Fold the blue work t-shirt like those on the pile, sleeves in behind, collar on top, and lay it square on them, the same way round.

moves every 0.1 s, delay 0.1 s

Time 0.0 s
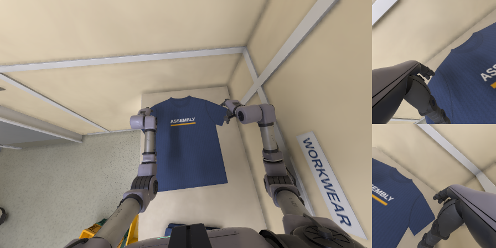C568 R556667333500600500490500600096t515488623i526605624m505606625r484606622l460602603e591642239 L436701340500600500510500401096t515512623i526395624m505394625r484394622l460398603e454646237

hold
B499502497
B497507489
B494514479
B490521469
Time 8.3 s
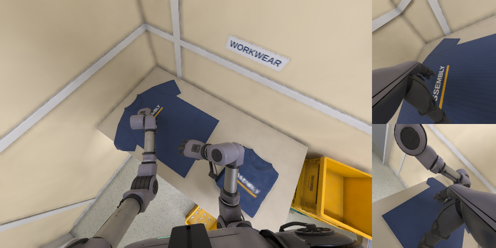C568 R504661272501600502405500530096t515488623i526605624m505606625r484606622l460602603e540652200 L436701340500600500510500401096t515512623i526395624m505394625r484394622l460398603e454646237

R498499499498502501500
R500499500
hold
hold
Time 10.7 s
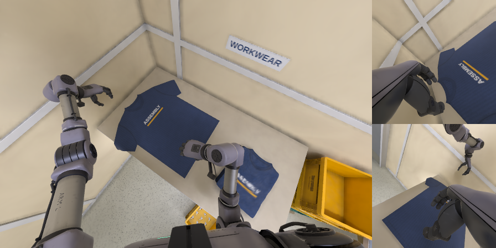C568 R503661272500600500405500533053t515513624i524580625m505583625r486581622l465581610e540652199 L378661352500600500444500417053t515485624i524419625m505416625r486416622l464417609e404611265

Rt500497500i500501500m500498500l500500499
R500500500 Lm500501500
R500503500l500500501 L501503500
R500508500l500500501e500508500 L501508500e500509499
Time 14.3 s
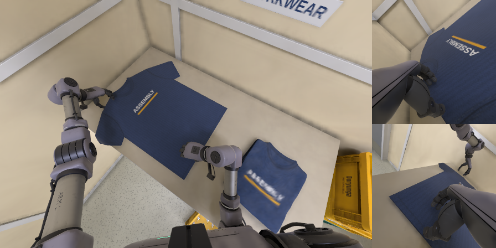C568 R503668270499600500405499532052t515513624i523580625m505581625r486581622l465581610e542651195 L377668352500600501444501417057t515489624i524417625m505417625r486416622l464417609e404609267

R500511499501500501500 L499510500
R500509499 L499509500501500500500
R500506500 L500507501
R500505500 L500505500
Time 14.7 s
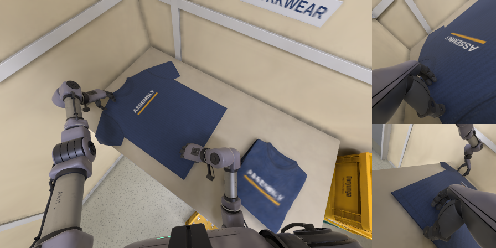C568 R503672270498600500405498532052t515513624i523580625m505581625r486581622l465581610e543651192 L377672352501600502445502417057t515489624i524417625m505417625r486416622l464417609e404608268

R500504500 L500504500
R500503500 L500504500
R500503500
Ri500501500 L501504499
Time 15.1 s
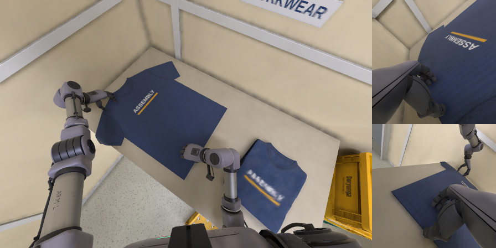C568 R503673270498600501405498532052t515513624i523580625m505580625r486581622l465581610e544651192 L377673352501600502445502417057t516490624i524417625m505417625r486416622l464417609e405607268

R500503500t499501500
hold
Lm500499500
Rt500502500i500499500m500499500r500498500 Lt499497500i500502500m500501500r500502500l500501500
Rt500507500i500497500r500495500l501496500 Lt499492500i500503500m500502500r500505500l501505500
R499503501t501522497i499489499m500495499r501494500l501494500 L501504498t500478497i499511499m500505499r501506500l501506500
Rt503537490i499481496m500490498 Lt502462491i499519497m500510498r500505500
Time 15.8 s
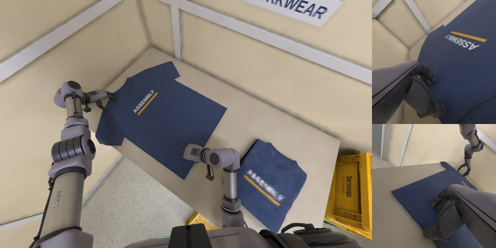C568 R503673270498600501405498532050t515514624i523578625m505580625r486578622l465578610e543651192 L377673352501600502445502417055t516489624i524419625m505418625r486420622l465420609e405607268

R499503501t504545483i498476494m500486497r500496500l501496500 L502504498t504453484i498524495m500514497r500504500l501503500
R500502500500500500500t503529487i498480494m500487497r501494500l501494500 Lt504466487i498520495m500514498r501506500l501506500
Rt501508498i499490498m500490499r501491500l502491500 L501502498t501490497i499512497m500510499r501509500l502508500
R499501500t500498503i499492499m500495501r501490500l502491500 L500501498t499502503i499507499m500506500r501510500l502510500
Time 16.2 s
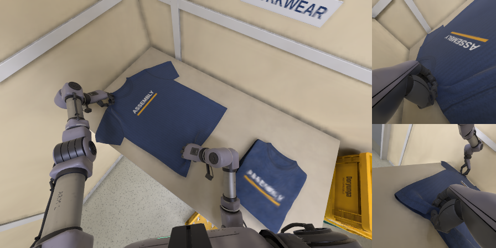C568 R502673270498600501405498532000t517551614i522562622m505565622r487571622l467571610e542651192 L377673352501600502445502417000t518448614i522438622m505433623r487427622l466427609e405608267

R499501500t500495504i500494499m500498501 Lt499506504i500505499m500504500r501509500l502508500
R499501500t499491505i500498500m500500501r500498500l500498500 Lt499510505i500501501m500501501r500504500l501503500
Rt499484506i500504501m500504501r500503500l499503500 Lt498517506i501493502m500496502r500498500l499497500
Rt499481506i501508502m500506502r499506500l499505500 L501501498t498521506i501489503m500494502r499494500l499494500
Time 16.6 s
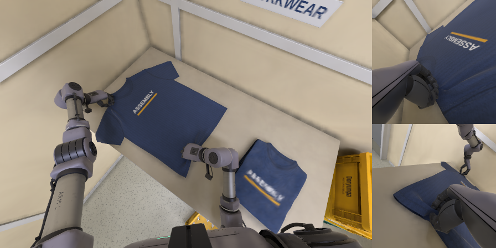C568 R502673271498600501405498532003t516543620i522560623m505563623r488563622l468564610e542651192 L378673352501600502445502417002t517456619i522441623m505437623r488436622l468435610e405609267

Rt499485504i501509502 Lt499519504i501489502m500493502
Rt499489502i501509502m500505502 L501502499t499515503i501490502m500494502
Rt499492502i500504502m500501502r500498500l500499500 Lt499510502i500496501m500499501r500502500l500502500
R500503499t499492501 Lt499503501i500498500m500499500r500502500l500502500
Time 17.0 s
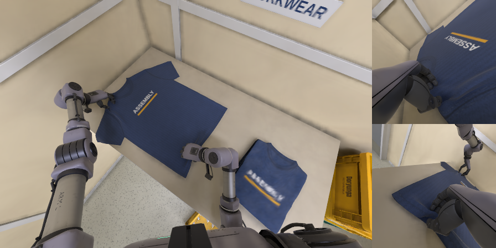C568 R502673271498600501405497532022t515530624i522567625m505567625r487568622l467569610e542651192 L378673352501600502445503417028t515473624i523429625m505430626r487430622l467430610e405610267

R499503499t499493502r500498500 Lt500492499i500505499m500502499r500505500l501505500
Lt501484496i499509498m500505498
Rt500497501i500499500m500498500r500498500l501497500 Lt502475491i499513497m500507498
Rt500504499i500496499m500498499r500496500l501496500 Lt504466484i499518494m500510497r500502500l500502500
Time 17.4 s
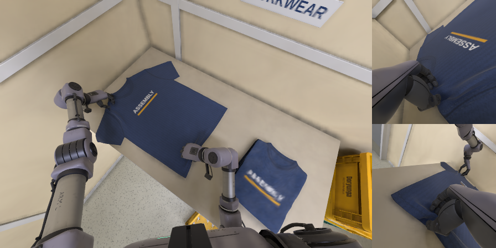C568 R501673271498600501405498532023t515528624i522566626m505566626r488566622l468567610e541650192 L378673352501600502445502417007t516458620i522437624m505434624r488435622l468434610e405610267

Rt501516495i499489497m500495498r501493500l501493500 L501502498i499516495m500509498r500502500l500502500
Rt502526491i499485495m500492497 Lt502486493i499512496m500507498r500503500l501503500
R500503500t502522492m500494498 Lt502496499i499510497m500505499r500504500l501503500
Rt501508497i500494498r500498500l500498500 Lt501501502i499507499m500503500r500504500l501504500
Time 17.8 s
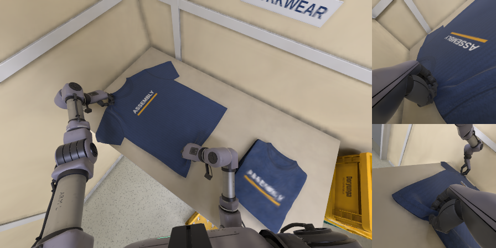C568 R501673271498600501405498532001t516543620i521558623m505560623r488559622l469561610e541650192 L378673352501600502445503417000t516448616i522440624m505438623r488438622l469437610e405610266

Rt501502500i500497500m500499501r500498500l500498500 Lt500506504i500504500m500502501
Ri500496499m500498500r500498500l500498500 Lt500506504i500502500r500502500
Rt501507497i499493498m500496499r500498500l501498500 Lt500508503i500500499m500499501
R500502500t501510496i499492497m500495499r500498500l501498500 Lt499513504i500498501m500499501r500499500l500499500
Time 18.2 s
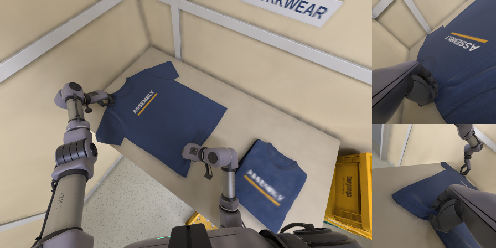C568 R501673271498600501405497532001t516542621i521557624m505560624r488557622l470558610e541650192 L378673352501600502445503417000t516454621i521441624m505441624r488441622l469440610e405610266

Rt503520491i499486495m500493498r500498500 Li500499501m500500501
Rt503521490 Lt500502501i500498501m500499501r500502500l500501500
Rm500493498r500499500l500499500 L501503498t501491498i500502499m500501500
R500502499t504524488i499483494m500491497r500498500l500498500 Lt502483494i500506498m500503499l500502500
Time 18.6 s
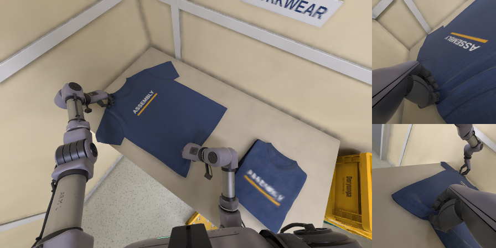C568 R501673271498600501405498532000t515543621i521557624m505558624r489555622l470557610e541650192 L378673352501600502445503417005t515461623i522441625m505440624r488441622l469440610e405610266

Rt505528484i498480492m500490496 Lt504472486i499514494m500507497
Rt505528485m500490496r500498500l500498499 Lt505469481i499518492m500509496r500501500l500502500
Rt505530482i498479490m500489495r500498500l500498500 Lt505469481i498519492m500509496
Rt506533480i498478489m500488494 Li498519492m500508497r500501500
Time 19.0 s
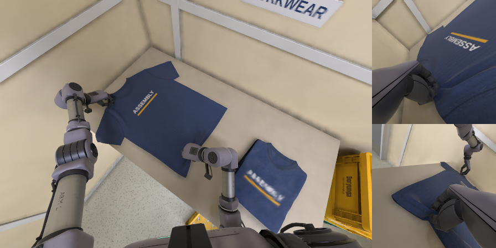C568 R501673271498600501405497532000t515544621i521556625m505558625r489553622l470554609e541650192 L378673352501600502445503417000t515448619i521442624m505443623r488443622l470443610e405610266

Rt506533480i498477489r500498500l500498500 Lt505474482i498520491m500509496r500502499l500501500
Lt506473482r500503499l500502500
Rt507533480m500487495 Li498520491m500509496
Rm500487494
Rt507533479i498476488
Rm500486494r500499499l500499500
hold
Li498521490
Rr500499500
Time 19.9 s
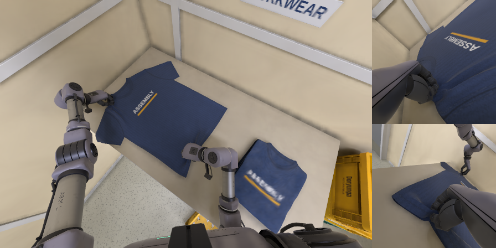C568 R501673271498600501405497532000t513545621i521556625m505557625r489551622l471551609e541650192 L378673352501600502445503417000t515448619i521443624m505444624r489446621l470445609e405610266

Rt507534479 Lm500510496
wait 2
Ri498475488 L501500498t506473481
L501497498
L500497499
Rm500486493r500498500l500499500
L500499500
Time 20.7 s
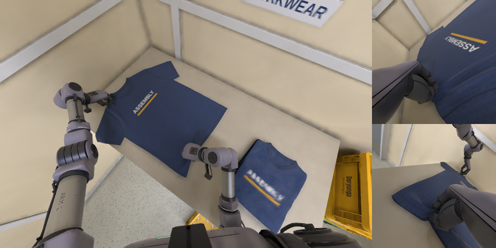C568 R501673271498600501405497532000t513545621i521556625m505557625r489551622l471551609e541650192 L378672352501600502445502417000t515448619i521443624m505444624r489446621l470445609e405611266

hold
hold
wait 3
R500499499e501496500 L500497499e500495500
R500492499e501489500 L500490499e500488500
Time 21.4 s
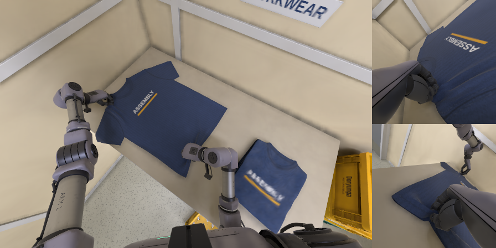C568 R501673271498600501405497532000t513545621i521556625m505557625r489550622l471550609e541650192 L378672352501600502445502417000t515448619i521443624m505444624r489446621l470445609e405611265

R500484500e501482500 L500482500e500482500
R500476500e500479501 L500475500e500480499
R500473500e499479502 L500474500e499480498
R500475500e499479501 L500476499l500501500e499480499
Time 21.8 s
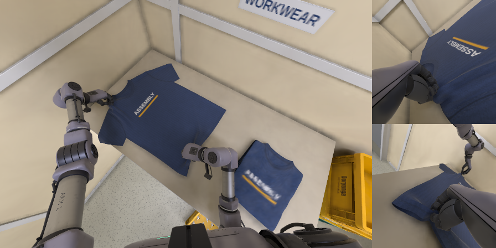C568 R501673271498600501405498532000t513545621i521556625m505557625r489550622l471550609e541650193 L378671352501600502445502417000t515448619i521443624m505444624r489446621l470445609e405612265

R500478500e500479501 L500478499e500479500
R500480500e500479500 L500480500e500479500
R500481500e501479499 L500481500e500478501
R500480500m500485493e501479499 L500480500e500478501
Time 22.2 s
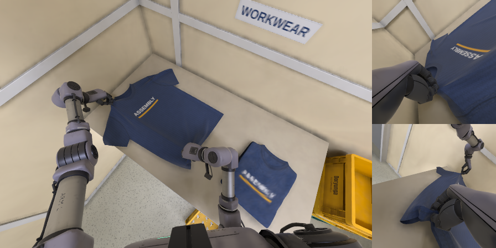C568 R501672271498600501405498532000t513545621i521556625m505557626r489550622l471550609e540650193 L378670352501600502445502417000t515448619i521443624m505444624r489446621l470446609e404612265

R500482500e501479499 L500483500e500478501
R500489500t508534479e502483498 L500489500e501481502
hold
Ri498475488
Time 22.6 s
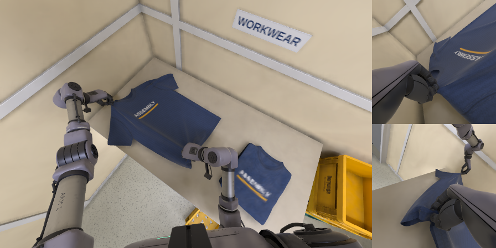C568 R501674271498600501405498532000t513545621i521556625m505557626r489550622l471550609e541650192 L378672352501600502445502417000t515448619i521443624m505444624r489446621l470446609e405611265

R500499499
hold
Ri498474487r500499499
Rt508535478l500499500
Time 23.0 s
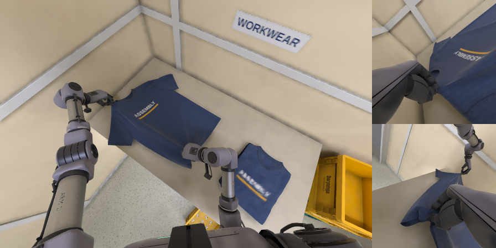C568 R501674271498600501405498532000t513545621i521555626m505557626r489549621l471550609e541650192 L378672352501600502445502417000t515448619i521443624m505444624r489446621l470446609e405611265

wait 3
Rr500499500
hold
hold
R504497501500500501500 L503498501500500501500
R509494502501500502500 L508494502501500502500
R512492502501500502500 L513493502501500502500
R513491502500500502500 L513493502501500502500
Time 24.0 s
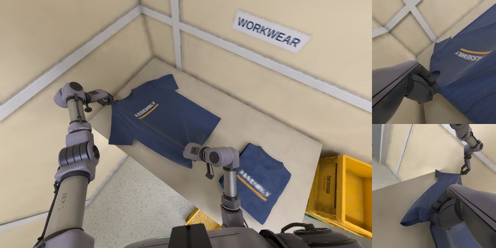C568 R503672271496600502405496532000t513545621i521556626m505558626r489549622l471550609e548652194 L380670352499600503445502417000t515448619i521443624m505444624r489446621l470446609e406616263

R513491503500500503500 L512492503502500502500
R513490504501501503500 L513491504502500502500
R514490503501501502500 L515492503501500502500
R514490503501500502500 L514491503501500503500
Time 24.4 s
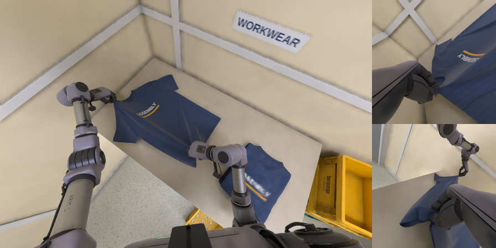C568 R508668273492600502406492532000t513546621i521556626m505558626r489549622l471550609e558653198 L385667353496600505445502417000t515448619i521443624m505444624r489446621l470446609e408620261

R515490504501500503500 L515490504502500503500
R516490504501500504500 L515490504
R517490504501500504500m500484492 L516491504501501502500
R517490504501500504500 L516490505501501503500
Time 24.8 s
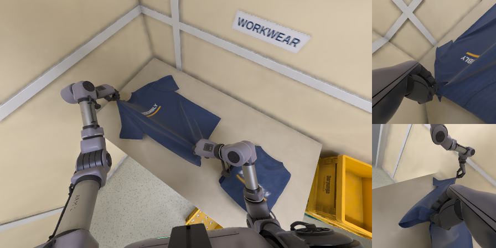C568 R514664274488599504406487532000t513546621i521556626m505558626r489549622l471550609e573652202 L392663355493599507445502417000t515448619i521443624m505444624r489446621l470446609e412623260

R518489505501500504500 L517489505501500503500
R518489505501500504500 L518489505501500502500
R518489505502500504500 L518489506501500502500
R518489505502500503500 L518489506501500503500
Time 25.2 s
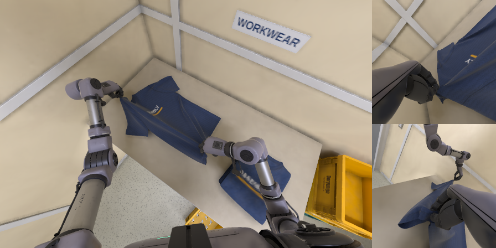C568 R523658277481598506407480531000t512546621i521556626m505558626r489549622l471550609e596644207 L400658357488599509444501417000t515448619i521443624m505444624r489446621l470446609e419625261

R519488506501500503500 L519488506502500503500
R520489506501500504500 L519488506502500502500
R521489506502500504500 L520488506501500502500
R521488506501500504500 L521487507501500503500
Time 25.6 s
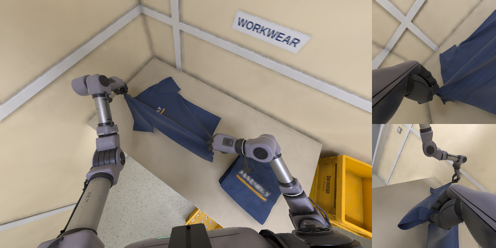C568 R531653279476597508408475531000t512546621i521556626m505558626r489549622l471550609e614632210 L408652360484598512444501417000t515448619i521443624m505444624r489446621l470446609e426626263

R521487506501500504500 L522487508501500503500
R521488506502500504500 L521486508501500502500
R523487507502500504500 L523486507502500502500
R523486507501501504500 L523486507502500503500
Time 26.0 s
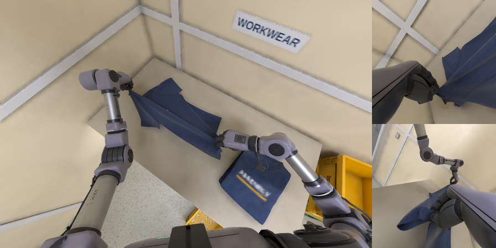C568 R540647282470595510410469530000t512546621i521556626m505558626r489549622l471550609e630612213 L417647363481597513444500417000t515448619i521443624m505444624r489446621l470446609e434625266

R516491506 L516491505
R507497503 L507496503
L499499500
hold
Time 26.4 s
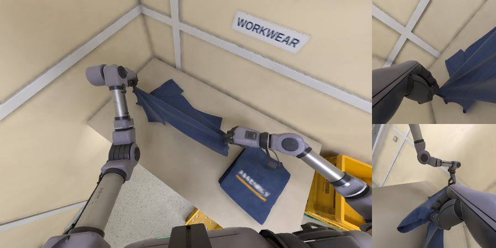C568 R546644284468594510411466531000t512546621i521556626m505558626r489549622l471550609e636600215 L423643365478597514444500417000t515448619i521443624m505444624r489446621l470446609e438624268

hold
hold
hold
hold
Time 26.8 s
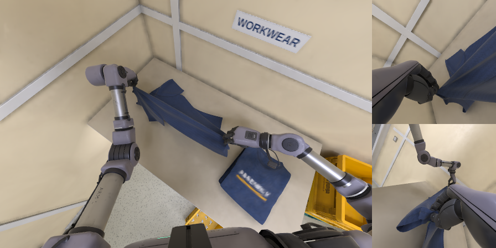C568 R546644284468594511411466531000t512546621i521556626m505558626r489549622l471550609e636600215 L423643365479597514444500417000t515448619i521443624m505444624r489446621l470446609e438624268

hold
hold
hold
hold
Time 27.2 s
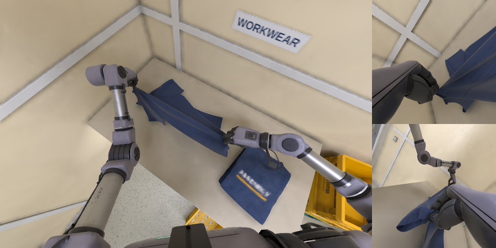C568 R546644284468594511411466531000t512546621i521556626m505558626r489549622l471550609e636600215 L423643365479597514444500417000t515448619i521443624m505444624r489446621l470446609e438624268

hold
R500498500 L500498500
R500494500e500494499 L500493500e500493500
R500488500e499490498 L500487501e500486500
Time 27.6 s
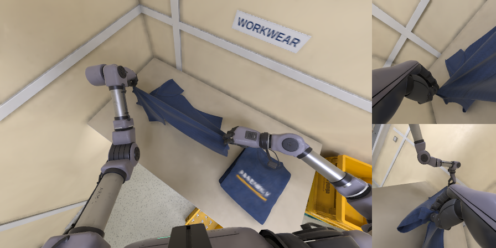C568 R546643284468594511411466531000t512546621i521556626m505558626r489549622l471550609e636599215 L423643365479597514444500417000t515448619i521443624m505444624r489446621l470446609e438623268

R500483501e499484498 L500483501e500481500
R501479501e502476501 L500480500e500480500
R500474500e505466504 L500475500e500478501
R500474500e504467504 L500474500e500477501
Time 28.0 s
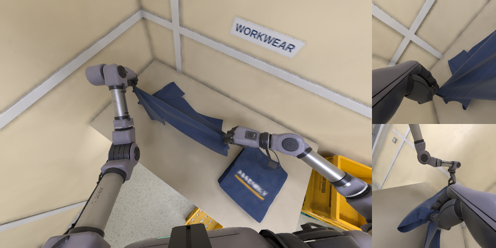C568 R546644284468594511411466531000t512546621i521556626m505558626r489549622l471550609e636599215 L423643365479597514444500417000t515448619i521443624m505444624r489446621l470446609e438624268

R500478500e502474501 L500477500e500479501
R500479499e501476500 L500478500e500479500
R500479500e500478500 L500479500e500479500
R500480501e499482499 L500481500e500480500
